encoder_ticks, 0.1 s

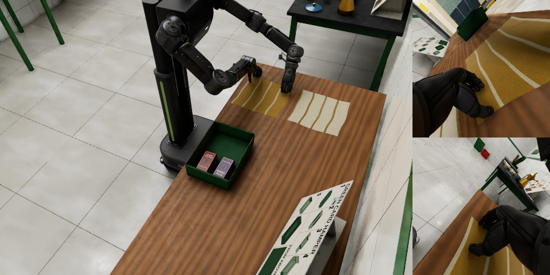R joints 56 12 -98 93 55 -42 0, 358 135 816, 0 0 -100, 6 100 0, 43, tips 13 12 104, 17 68 105, 3 68 105, -11 68 102, -23 69 92. L joints 47 25 -54 59 86 -67 -73, 554 126 815, 0 0 -100, -5 100 0, 43, tips 13 -11 105, 18 -67 106, 4 -67 105, -11 -68 102, -23 -69 92. Torso joints 781. Base. Camera 902 -1317 2075, -35 56 -75, 89 46 -7
2684,2181,938,3101,2673,1575,2049,43,13,12,104,17,68,105,3,68,105,-11,68,102,-23,69,92,2579,2337,1433,2720,3031,1290,1212,43,13,-11,105,18,-67,106,4,-67,105,-11,-68,102,-23,-69,92,781,0,0,2048

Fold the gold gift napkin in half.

2681,2181,937,3097,2671,1579,2047,44,12,11,104,17,68,105,3,68,105,-11,67,102,-23,70,92,2578,2333,1433,2713,3031,1292,1208,44,13,-11,105,18,-67,106,4,-68,105,-11,-68,102,-23,-70,92,781,0,0,2048
